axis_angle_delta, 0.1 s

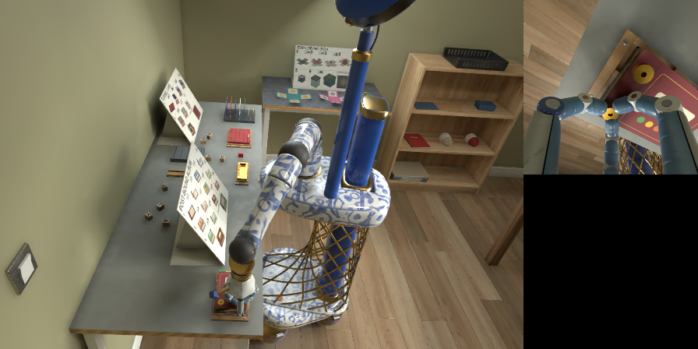R 188 596 37, 0 0 -100, 22 -97 0, 12, tips 0 -14 131, 13 4 131, -12 9 132. Base. Camera 67 1292 1060, 10 -80 -59, -98 -17 7

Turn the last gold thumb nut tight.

position: 0.0 0.0 0.0; rotation: 0.00 0.00 -1.00 7.0; gripper: 0.0; thumb: 0.0 1.0 -0.7; index: -2.0 0.2 -1.2; middle: 1.2 -1.7 -1.4
base: 0.0 0.0 0.0
